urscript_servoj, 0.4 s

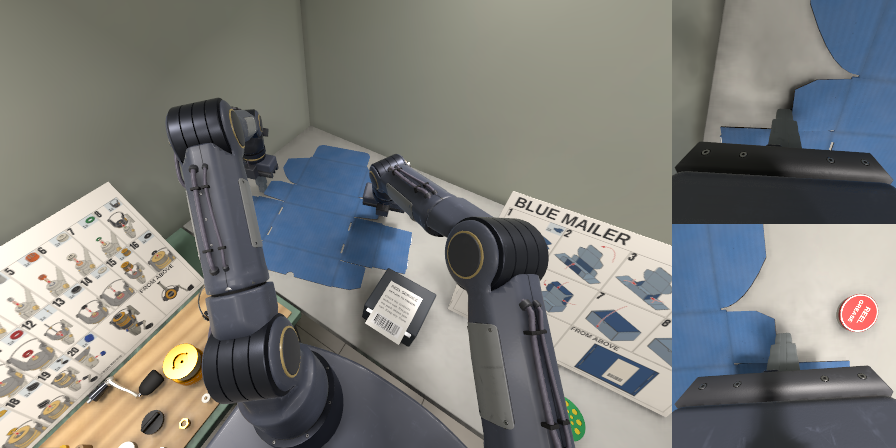R joints -41 78 1 47 -30 53 40, 569 225 22, 31 9 -94, 29 -96 0, 0. L joints 35 42 -12 65 -8 60 -23, 455 585 18, 0 0 -100, 29 -96 0, 0. Torso joints 439. Base. Head 33 52. Camera 37 44 665, 52 33 -79, 54 -84 0
servoj([-0.7204, 1.3694, 0.0159, 0.8280, -0.5248, 0.9259, 0.6920]) # right
rq_move(255) # right
servoj([0.6145, 0.7369, -0.2032, 1.1296, -0.1348, 1.0478, -0.4067]) # left
rq_move(255) # left
set_torso([0.439])
set_base([0.000, 0.000, 0.0000])
set_head([0.5744, 0.9070])

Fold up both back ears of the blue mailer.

servoj([-0.7399, 1.3530, 0.0570, 0.7541, -0.4896, 0.9935, 0.6609]) # right
rq_move(254) # right
servoj([0.5411, 0.6625, -0.2124, 1.1710, -0.1535, 1.0957, -0.3503]) # left
set_base([0.000, 0.000, -0.0002])
